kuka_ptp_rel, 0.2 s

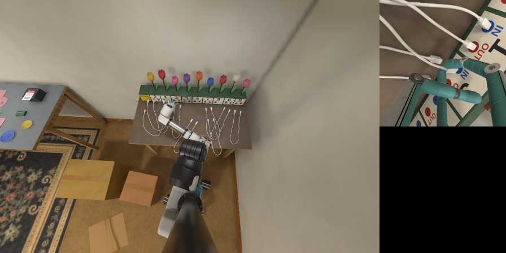R joints -11 22 22 108 -10 -85 60, 350 -682 900, 16 -62 -77, 20 -74 64, 35, tips 0 54 154, 8 3 198, -9 3 199. Torso joints 489. Base. Head -72 66. Camera -10 -66 1991, 12 -38 -92, -95 -31 0

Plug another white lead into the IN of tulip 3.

PTP_REL {A1 -0.07, A2 -0.06, A3 0.19, A4 -0.30, A5 0.02, A6 0.44, A7 -0.08}
GRIP(20.2)
